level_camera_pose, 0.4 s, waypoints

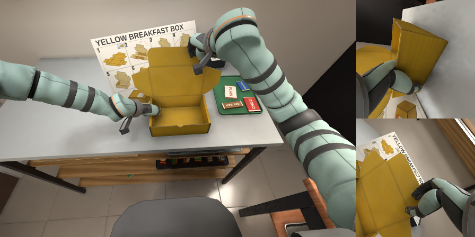R 58 279 431, 3 93 36, -46 -31 83, 28, tips 12 19 105, 18 60 106, 4 59 105. L -109 523 402, -10 85 51, -98 0 -19, 4, tips 10 -34 103, 18 -50 104, 4 -51 105. Base. Camera 1404, 0 81 58, 100 -1 0
R514570358503593536454469583028t500500500i500500500m500500500 L473631350490585551402500481004t500500500i500500500m500500500 B500500500

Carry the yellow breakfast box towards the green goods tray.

R509559363499595531491469595028i500501500 L473632351490585552402500481000t504483493i500507498m500510495
